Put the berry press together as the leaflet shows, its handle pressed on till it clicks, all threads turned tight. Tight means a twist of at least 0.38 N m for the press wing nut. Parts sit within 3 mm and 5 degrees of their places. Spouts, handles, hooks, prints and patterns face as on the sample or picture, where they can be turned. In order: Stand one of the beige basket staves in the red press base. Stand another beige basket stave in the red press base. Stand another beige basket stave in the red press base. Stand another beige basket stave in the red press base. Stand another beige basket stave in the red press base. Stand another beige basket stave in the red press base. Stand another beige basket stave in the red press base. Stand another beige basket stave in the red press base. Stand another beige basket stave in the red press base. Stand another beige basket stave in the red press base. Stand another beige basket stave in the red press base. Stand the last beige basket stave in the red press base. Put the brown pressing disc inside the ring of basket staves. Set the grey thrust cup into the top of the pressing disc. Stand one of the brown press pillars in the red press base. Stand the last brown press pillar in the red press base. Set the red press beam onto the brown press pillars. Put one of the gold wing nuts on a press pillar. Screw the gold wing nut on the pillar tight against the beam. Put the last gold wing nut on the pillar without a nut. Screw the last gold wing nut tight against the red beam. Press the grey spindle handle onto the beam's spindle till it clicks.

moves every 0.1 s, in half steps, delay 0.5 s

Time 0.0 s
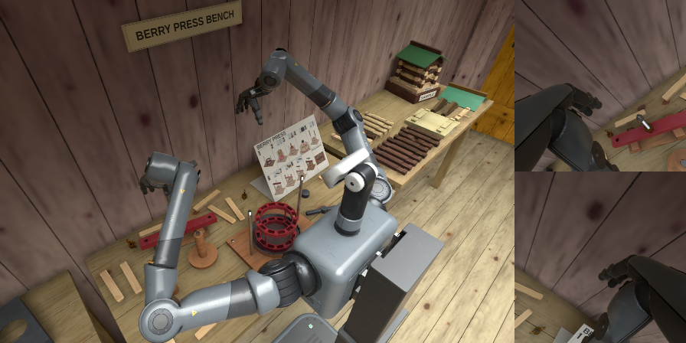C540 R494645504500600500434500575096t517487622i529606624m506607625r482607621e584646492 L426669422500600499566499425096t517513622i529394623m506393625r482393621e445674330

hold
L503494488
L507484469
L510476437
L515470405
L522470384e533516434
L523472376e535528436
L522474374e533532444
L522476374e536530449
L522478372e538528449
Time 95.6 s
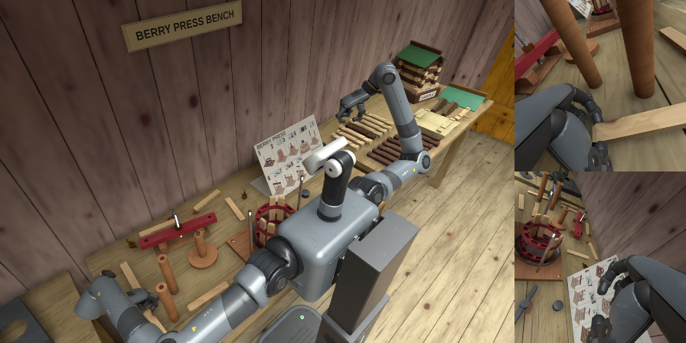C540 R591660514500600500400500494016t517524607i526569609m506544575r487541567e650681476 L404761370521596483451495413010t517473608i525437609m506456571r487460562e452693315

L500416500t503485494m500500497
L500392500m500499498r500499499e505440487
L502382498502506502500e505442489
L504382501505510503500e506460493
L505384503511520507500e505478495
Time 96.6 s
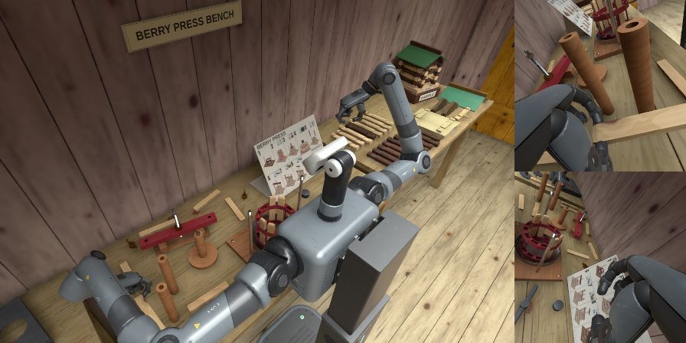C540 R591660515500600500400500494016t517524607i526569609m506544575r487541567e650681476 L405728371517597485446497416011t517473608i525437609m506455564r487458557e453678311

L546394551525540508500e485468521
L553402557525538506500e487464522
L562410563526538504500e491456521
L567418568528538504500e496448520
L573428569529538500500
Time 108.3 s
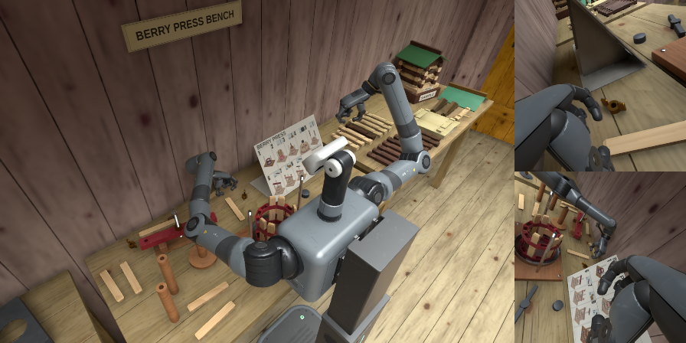C540 R591660515500600500400500494016t517524607i526569609m506544575r487541567e650681476 L464748504515596478429496430022t517480608i526427609m506456574r487460567e453700413

L498542502
L500534500e505504505
L500528498
L500516500
L500506500
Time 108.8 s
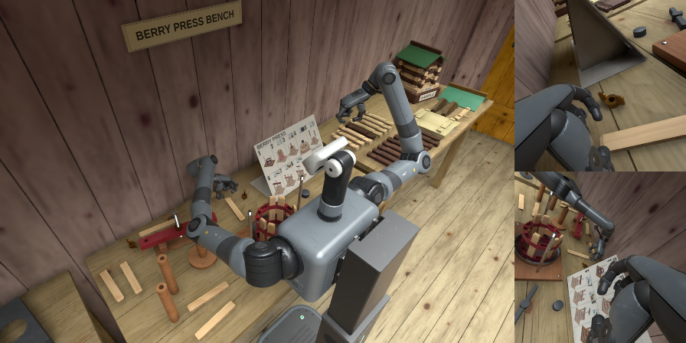C540 R591660515500600500400500494016t517524607i526569609m506544575r487541567e650681476 L464755504514597478429495430022t517480608i526427609m506456574r487460567e455702413

hold
Lt500497500i500503500
Lt500494500i499505500
Li499505500
Li499505500
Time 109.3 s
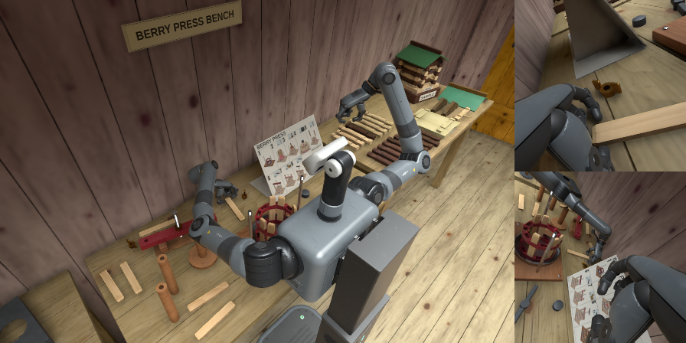C540 R591660515500600500400500494016t517524607i526569609m506544575r487541567e650681476 L464761504514597478429495429022t517480608i526427609m506456574r487460567e456703414

Li499505500
Li499505500
Lt500502499i500501499
Lt501496497i500505497m500500499r500500499
Lt501489496i499509495m500500497r500500497
Lt502486495i499512494
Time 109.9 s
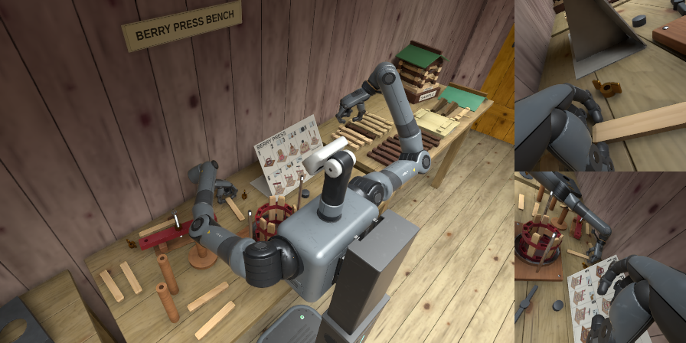C540 R591660515500600500400500494016t517524607i526569609m506544575r487541567e650681476 L464761504514597478429495429013t517474608i526434609m506456574r487460567e456703414

Li499512494m500500497r500500497
Lt502485495i499515493m500500497r500500497
Lm500500497r500500497
Lm500500497r500500497
Lm500500497r500500497
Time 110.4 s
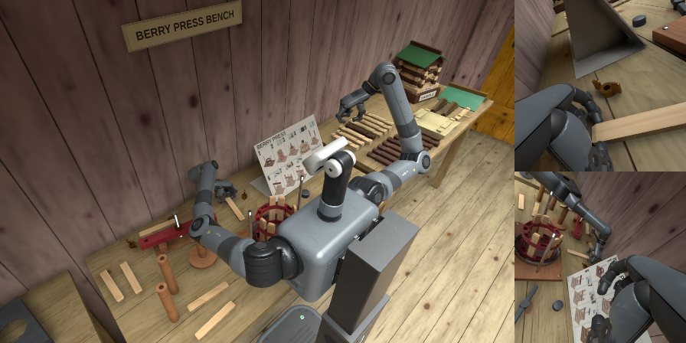C540 R591660515500600500400500494016t517524607i526569609m506544575r487541567e650681476 L464761504514597478429495429010t517473607i525437608m506456572r487460564e456703414

hold
R500496500 L500494500t503485494m500500497r500499498
R500486500e500486500 L500486500e500486500
R500476498e500474500 L500476500e502472502
R500466498e500466498 L500466498m500499498r500499499e502464502
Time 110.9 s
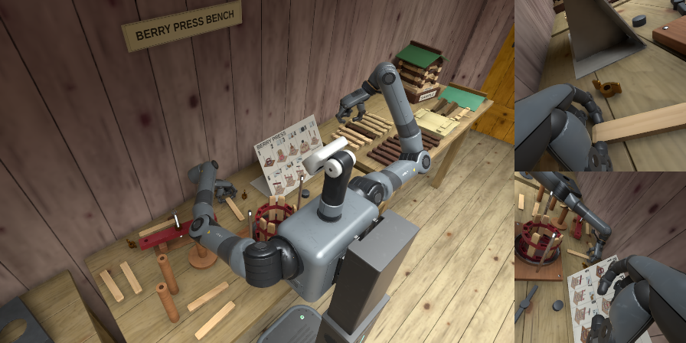C540 R591660515500600500400500494016t517524607i526569609m506544575r487541567e650681476 L464761504514597478429495429010t516473608i525437609m506456567r487460560e456703414

R500460498e500460500 L500458498e500460500
R500452500e500452502 L500452500e498456500
R500446500e497450503 L500446500e496456499
R500452500e497454503 L500452500e498458500
R498460498e500460500 L498460500e500460500
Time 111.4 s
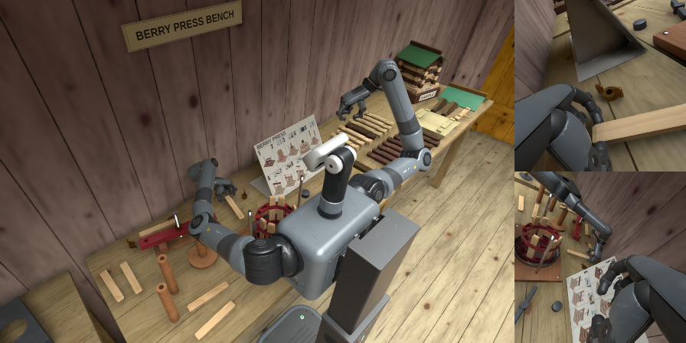C540 R591655515500600500400500494016t517524607i526569609m506544575r487541567e650676476 L464756504514597478429495430010t516473608i525437609m506456564r487458558e456698414

R500460498e500460500 L500460500e500460500
R500462500e500460500 L500460498e500460500
R500460500e500460500 L500460498e502458500
R500454500e500454500 L500456500e500456500
R500456500e500456500 L500456500e500456502
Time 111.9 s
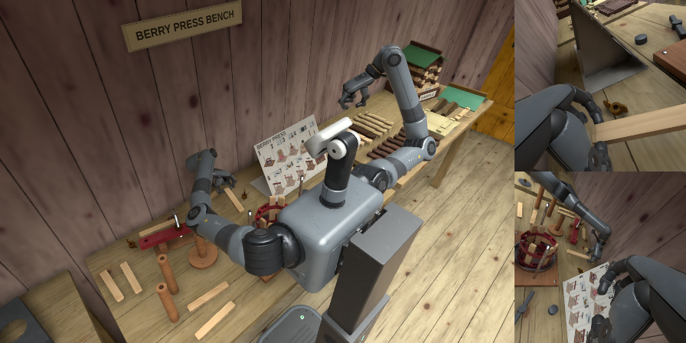C540 R591642514500600500400500494016t517524607i526569609m506544575r487541567e649663477 L464743504514597479429495430010t516473608i525437609m506455563r487458557e455687414

R500458498e500458500 L500456500e500456500
R500460498e500460500 L500460500e502458500
R500458500e500458500 L500460500e502458500
R500458500e500456500 L500458498e500458500
R500454500e500454500 L500454498e500456500
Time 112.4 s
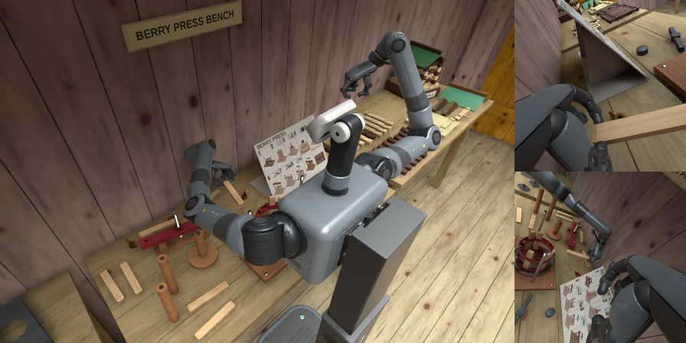C540 R591631515500600500400500494016t517524607i526569609m506544575r487541567e649652477 L464732504514597479429495430010t516473608i525437609m506455563r487458557e455675414

R500456498e500456500 L498456500e500456502
R500460498e500460500 L498458500e500458502
R500460500e500460502 L500458500e500460500
R500460500e500458502 L500460500e500460500
R498462500e500460500 L500462500e502460500
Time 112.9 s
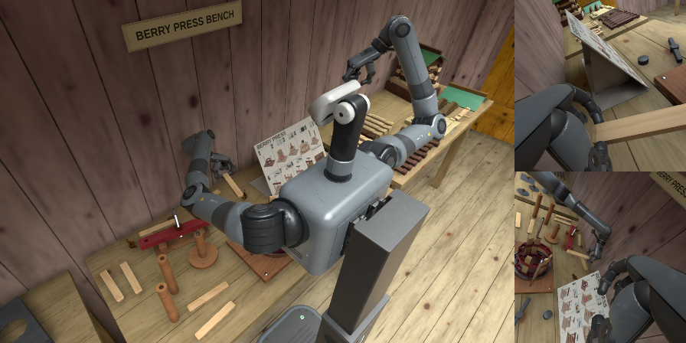C540 R591619515500600500400500494016t517524607i526569609m506544575r487541567e649640477 L464720504514597478429495430010t516473608i525437609m506455563r487458557e456664414

R498460500e500458500 L500460500e502458500
R500460498e500460500 L500460498e502458500
R500466498e503464497 L500466498e503458503
R500476500e503474497 L502476500e503468503
R500486500 L502486500e502484502
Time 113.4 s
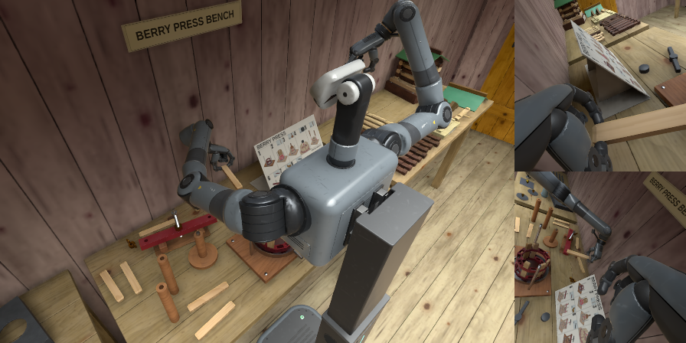C540 R591608515500600500400500494016t517524607i526569609m506544575r487541567e649629477 L464709504514597479429495429010t516473608i525437609m506455563r487458557e456652414

hold
R500498500
hold
hold
hold
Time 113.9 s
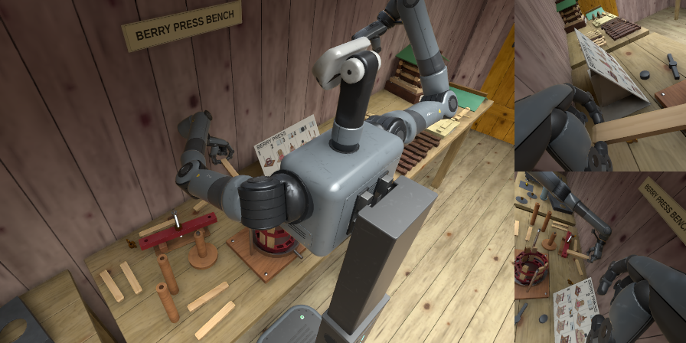C540 R591600514500600500400500494016t517524607i526569609m506544575r487541567e650621476 L464701504514597479429495429010t516473608i525437609m506455563r487458557e456643414

B498500500
B489500500
B475500500
B460500499
B449500499
B443500499
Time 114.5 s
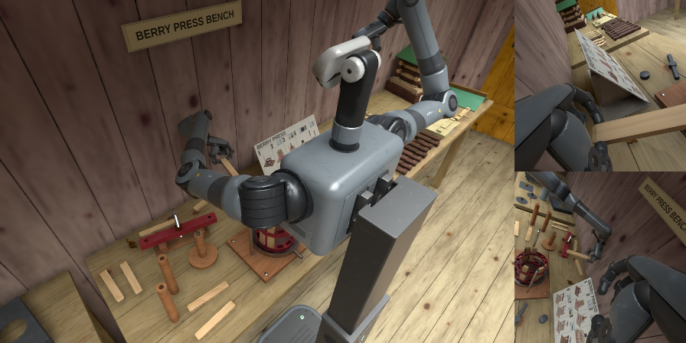C540 R591600514500600500400500494016t517524607i526569609m506544575r487541567e650621476 L464701504514597478429495429010t516473608i525437609m506455563r487458557e456643414

B441500499
B443500499
B450500499
B461500499
B474500500
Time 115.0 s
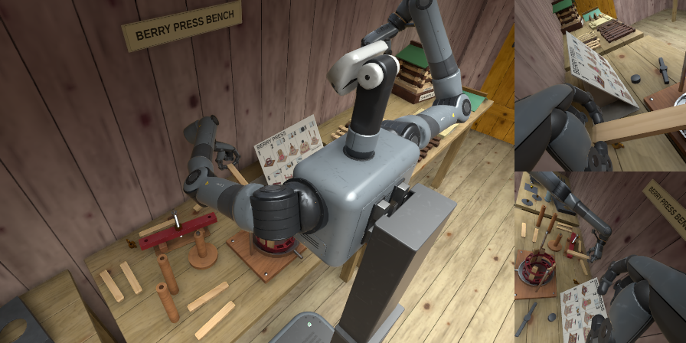C540 R602601501500600500400500494016t517524607i526569609m506544575r487541567e664621459 L476702491515596478429495430010t516473608i525437609m506455563r487458557e471643398

B489500500
hold
hold
hold
hold
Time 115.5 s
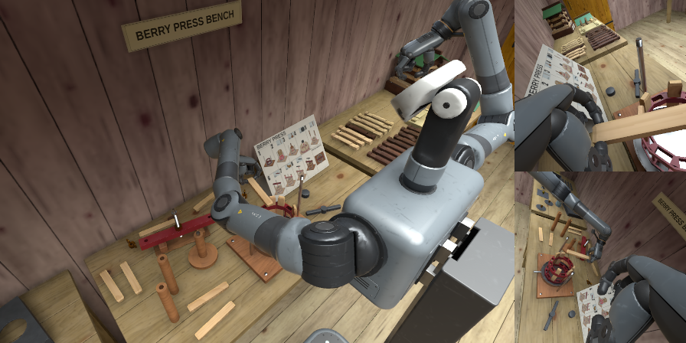C540 R622600479500600501400500495016t517524607i526569609m506544575r487541567e681621440 L495701470514597479429495430010t516473608i525437609m506455563r487458557e487643379

hold
hold
Li499515491r500499499
hold
hold
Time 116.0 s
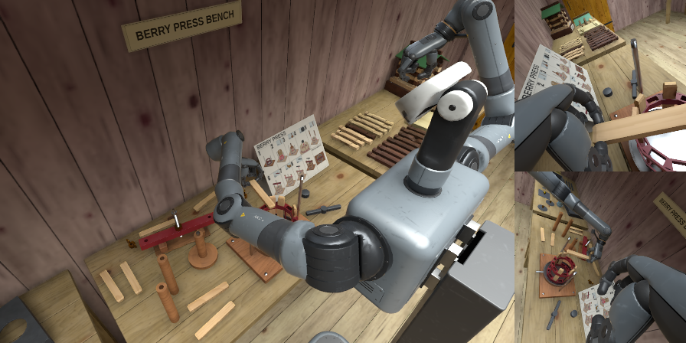C540 R621601480500600500400500495016t517524607i526569609m506544575r487541567e681621440 L495702470514597478429495430010t516473608i525437609m506455563r487458557e487643379

L502480500511498507500
L509454498524496513500
L518438494533496520500
L530434492536494522500
L550434495543494526500
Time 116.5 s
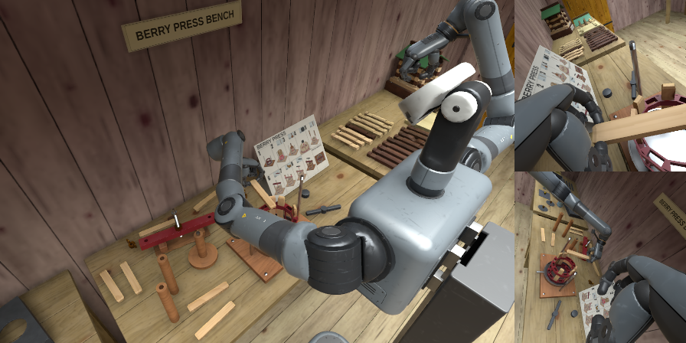C540 R622600479500600500400500495016t517524607i526569609m506544575r487541567e681621440 L496701469514597478429495430010t516473608i525437609m506455563r486457556e487643379

L568436497548494531500
L584444490550494534500
L595454478550494534500
L593468457551494536500
L585478439551492536500
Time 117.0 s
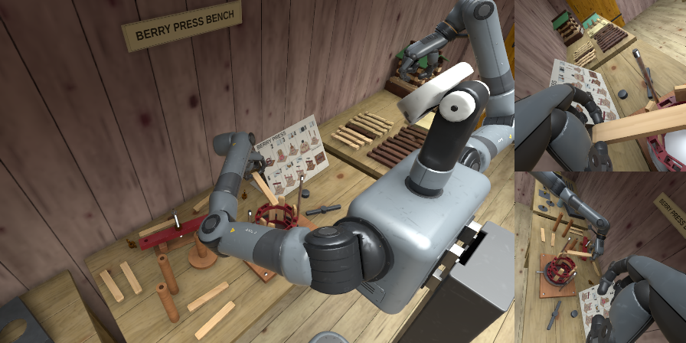C540 R622600479500600500400500495016t517524607i526569609m506544575r487541567e681621440 L500688470498600505432502426010t516473608i525437609m506455563r486457556e476647362

L568490423551492536500
L548500414547492537500
L527508414542492534500
L513514423538494531500
L503518433532494530500
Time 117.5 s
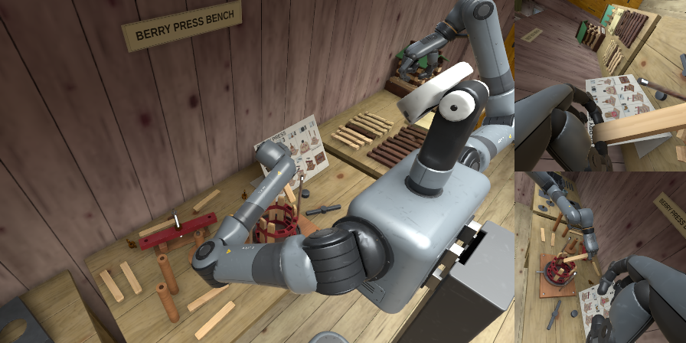C540 R622600479500600500400500495016t517524607i526569609m506544575r487541567e681621440 L522675464467581548434516427010t517473608i525437609m506455563r486457556e479661348

L497526442525494526500
L495542460513498515500
L495558476
L494554489
L497542497
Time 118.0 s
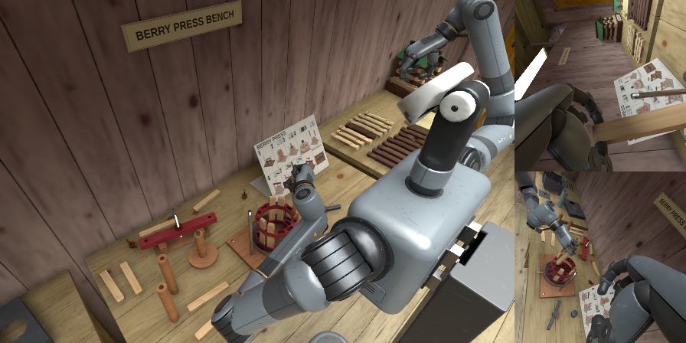C540 R622600479500600500400500495016t517524607i526569609m506544575r487541567e681621440 L530674443444543571432526431010t517473608i525437609m506455563r486457556e491676320

L498522502
hold
L500500500
hold
hold
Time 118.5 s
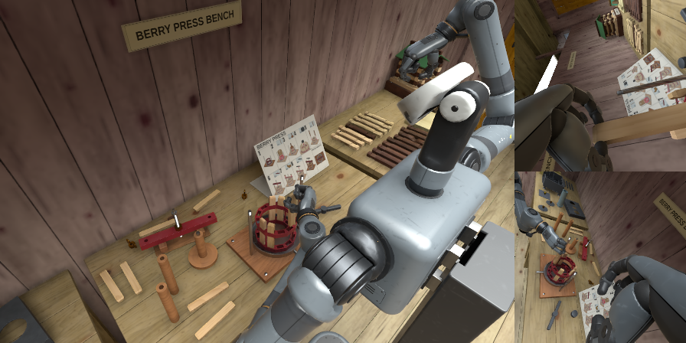C540 R622600479500600500400500495016t517524607i526569609m506544575r487541567e681621440 L529684435440531573431526432010t517473608i525437609m506455563r486457556e497677308

L496502501
L493506503502500500500e495498503
L495508503e495498503
L498508502
L500510500
L500510500
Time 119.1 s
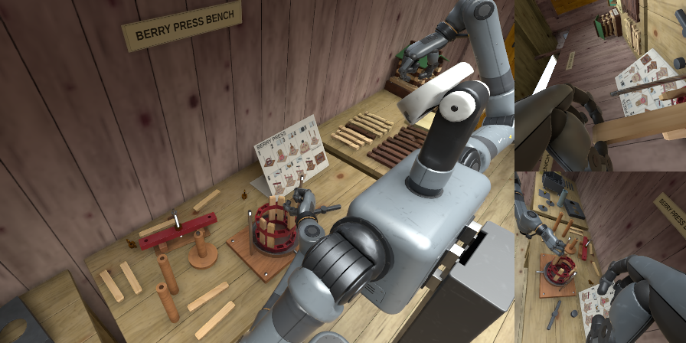C540 R622600479500600500400500495016t517524607i526569609m506544575r487541567e681621440 L529686436440531573431525432010t517473608i525437609m506455563r486457556e497678308

L500510500
L500510500
hold
hold
Lt504486494i499516490
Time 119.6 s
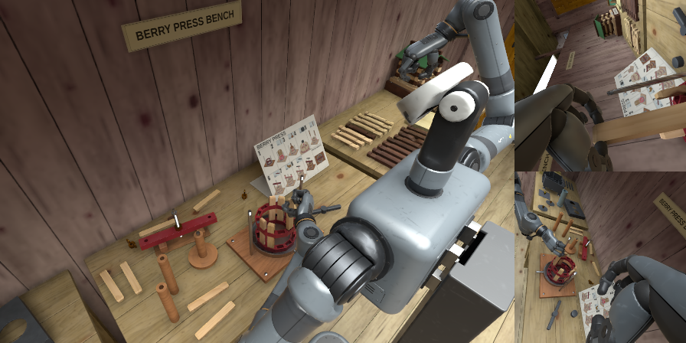C540 R622600479500600500400500495016t517524607i526569609m506544575r487541567e681621440 L528689436439531573431526432010t517473608i525437609m506455563r486457556e497678308

hold
L500502498
L505510497501500504500
L508522493503500507500
L508536493503500505500
L503550497
L500556500
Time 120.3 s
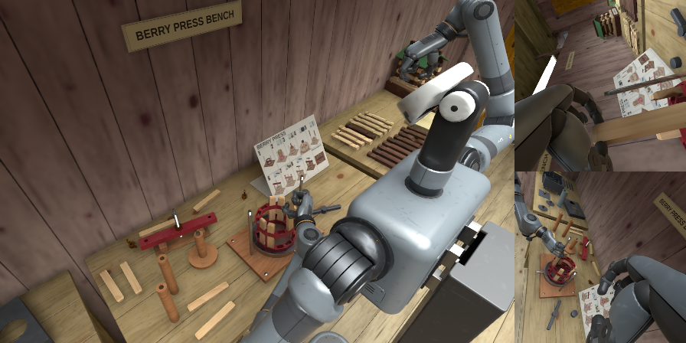C540 R622600479500600500400500495016t517524607i526569609m506544575r487541567e681621440 L528690436439531573431526432010t517473608i525437609m506455563r486457556e497678308

L500556500
L500552500
L500546500
L500534500
L500522500
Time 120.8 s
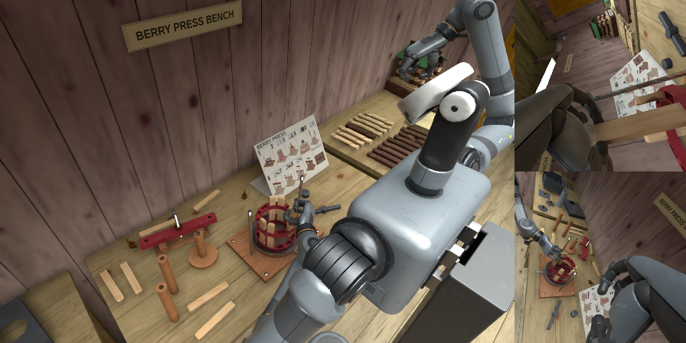C540 R622600479500600500400500495016t517524607i526569609m506544575r487541567e681621440 L529701435438527574430524433011t517473608i525437609m506455563r486457556e499679308

L500512500
L500504500
hold
hold
L500506500
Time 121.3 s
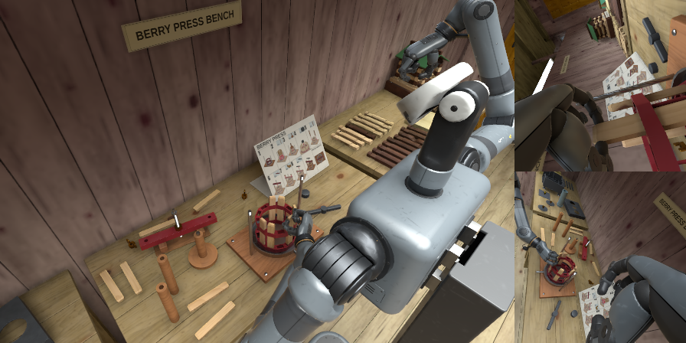C540 R622600479500600500400500495016t517524607i526569609m506544575r487541567e681621440 L529712435438527574430524433011t517473608i525437609m506455563r486457556e498679310

L500514500
L500516500
L500516500t502489496i499512493
Lt501496499i500504498
Lt500501500i500499500
L500500500t500502500i500499500
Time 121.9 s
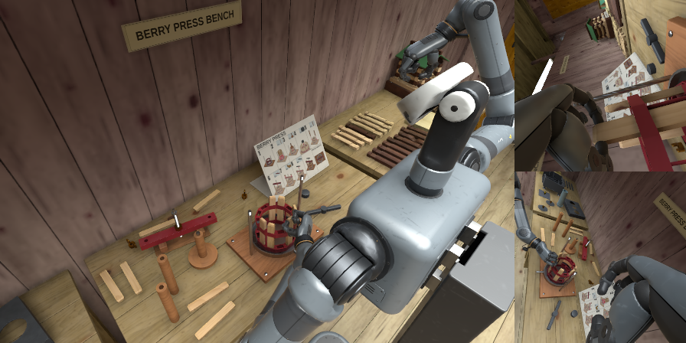C540 R622600479500600500400500495016t517524607i526569609m506544575r487541567e681621440 L529713435438527574430524433011t517473608i525437609m506455563r486457556e498679311

Lt500502500i500498500
Lt500503500i500498500
Lt500504500i500497500
Lt500502500i500497500m500501502r500501502
Lt500499500m500501507r500502506
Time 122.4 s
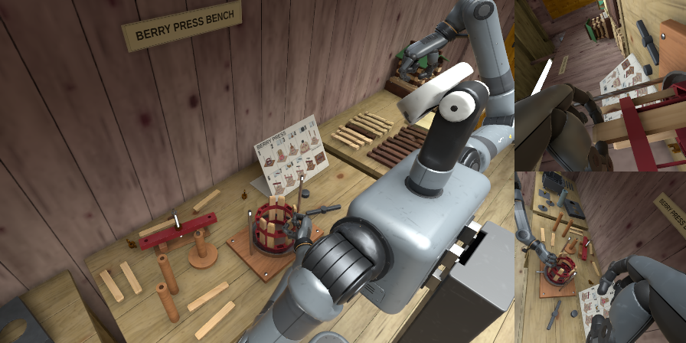C540 R622600479500600500400500495016t517524607i526569609m506544575r487541567e681621440 L530716435439527574430524433012t517474608i526436609m506455563r486457556e498680311

Lm500502507r500503506
Lm500501507r500502506
Lm500500505r500501505
Lm500499504
L500496500
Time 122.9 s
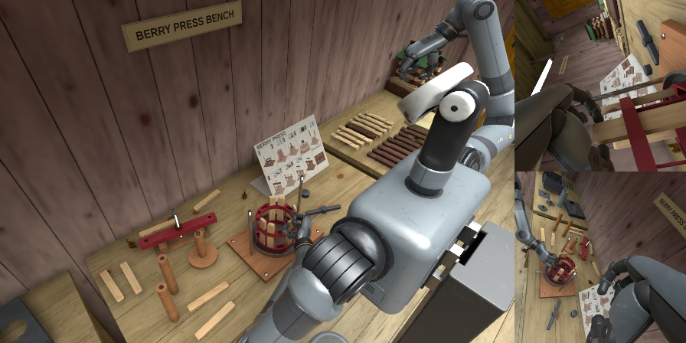C540 R622600479500600500400500495016t517524607i526569609m506544575r487541567e681621440 L529716435438527574430524433018t517478608i526432609m506456564r487458557e498680311

L500478500
L500460500
L500470498e512502484
L500488498r500500501e522508482
L500496500t500502500i500498500e527510481
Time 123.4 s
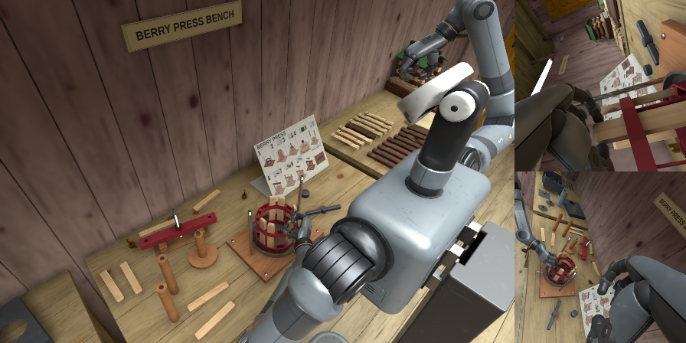C540 R622600479500600500400500495016t517524607i526569609m506544575r487541567e681621440 L529716435438527574430524433016t517476608i526431609m506456574r487460566e498680311

L492478492497506497500t500504500i500496500e512496472
L482458482492512492500
L467460466485520486500
L453476453477526485500
L442486440471534481500
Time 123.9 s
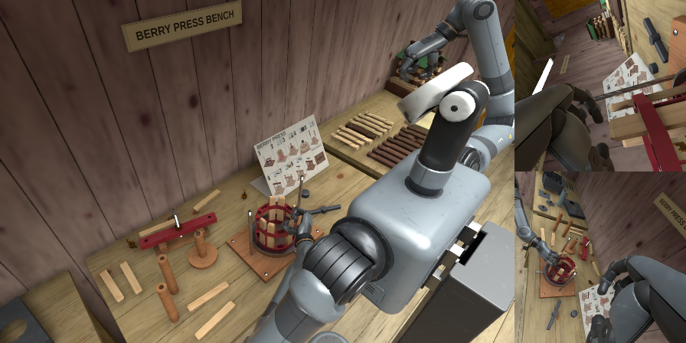C540 R622600479500600500400500495016t517524607i526569609m506544575r487541567e681621440 L530710435439527574430524433016t517476608i526431609m506456575r487460567e502681307

L435490434465538480500
L430498427461540483500
L428500427458542487500
L426504426456544488500
L423510430455544492500
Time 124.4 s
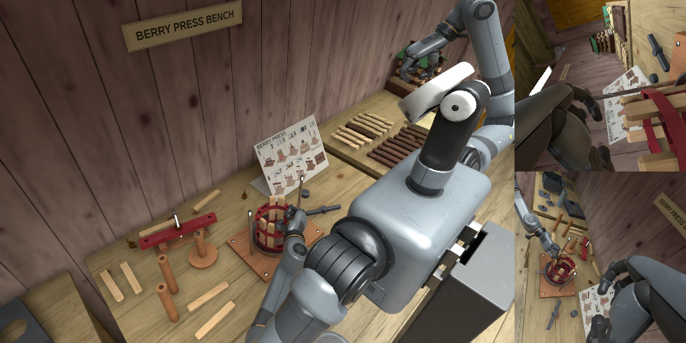C540 R622600479500600500400500495016t517524607i526569609m506544575r487541567e681621440 L522703427456544578422523442022t517480608i526427609m506456575r487460567e492667293

L425518432454542496500
L427526433453542500500
L430536435452542504500
L434546438451544508500
L443560444452544512500
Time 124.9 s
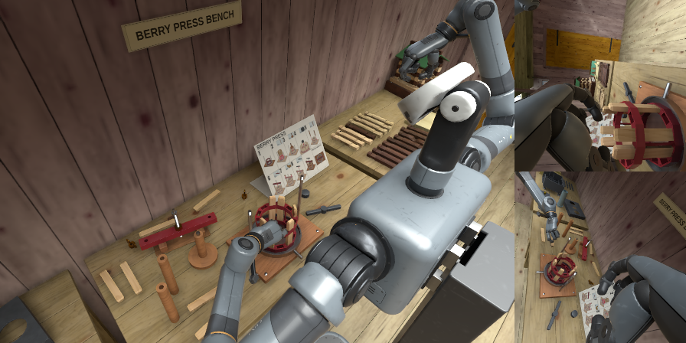C540 R622600479500600500400500495016t517524607i526569609m506544575r487541567e681621440 L505704406493576565406518470022t517480608i526427609m506456575r487460567e481646288

L448572449453544516500
L460580460457542519500
L470584471460540522500
L480584481464536523500
L488578489471534522500
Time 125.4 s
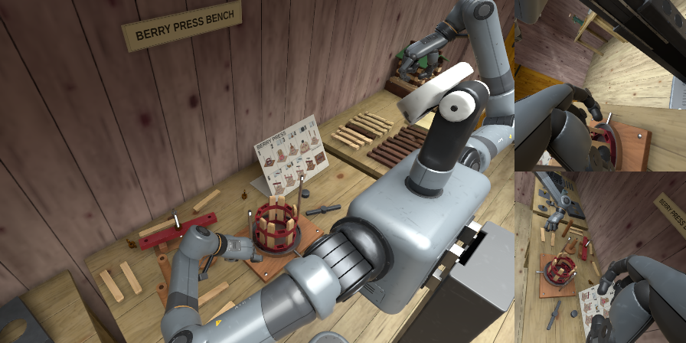C540 R622600479500600500400500495016t517524607i526569609m506544575r487541567e681621440 L487713387510596527401509504022t517480608i526427609m506456575r487460567e471641302

L495568495477528521500
L498560498482522518500
L500550498489514512500
L500538500
L500522500
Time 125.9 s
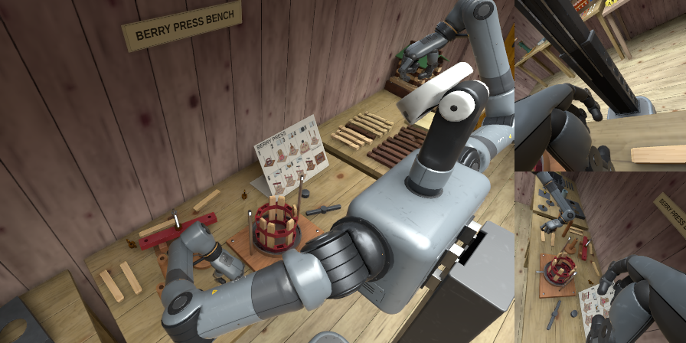C540 R622600479500600500400500495016t517524607i526569609m506544575r487541567e681621440 L478734377496599490408500538022t517480608i526427609m506456575r487460567e469649322

L500508498500500500500
hold
hold
L502524502
L502548502
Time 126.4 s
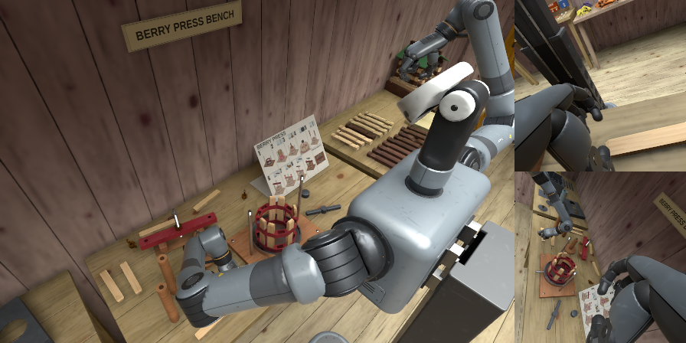C540 R622600479500600500400500495016t517524607i526569609m506544575r487541567e681621440 L477747376483597480414496551022t517480608i526427609m506456575r487460567e471654331

L500550500
L500540500
L500534500
L500528500
L500516498
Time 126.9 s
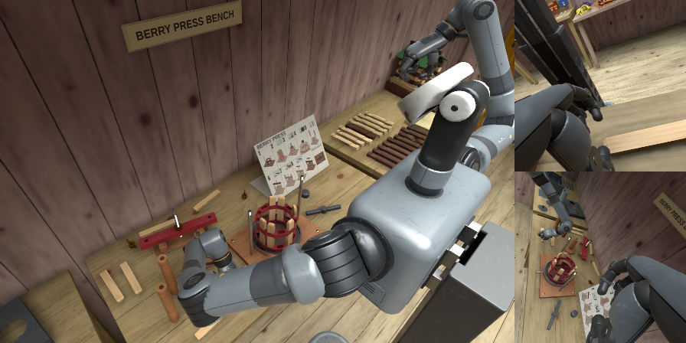C540 R622600479500600500400500495016t517524607i526569609m506544575r487541567e681621440 L477751376484597480414496551022t517480608i526427609m506456575r487460567e473657333

L500506500
hold
Lt500495500i499505500
hold
Li499505500
